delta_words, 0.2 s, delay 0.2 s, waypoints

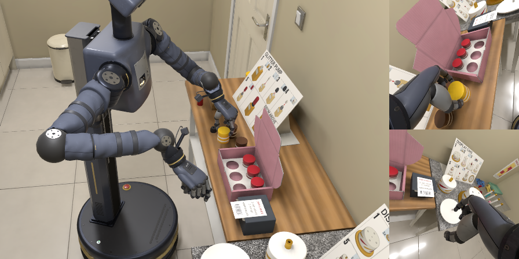R 42 985 904, 5 100 -3, 88 -5 -48, 38, tips 15 10 124, 14 83 125, 7 44 74, -10 40 66, -21 39 60. L 167 1069 1344, -2 100 -3, -81 0 58, 30, tips 15 -15 124, 14 -75 125, 7 -45 63, -10 -41 56, -22 -41 51. Base. Camera 1187, 2 62 78, 100 -4 0

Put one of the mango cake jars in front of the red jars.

R right 1 down 1 open 1t500500500i500500500m500500500r500500500l500500500 L right 15 up 36 near 32 tipaway 0 close 15t503467491i505531490m500500500r500498499l500499499 B500500500
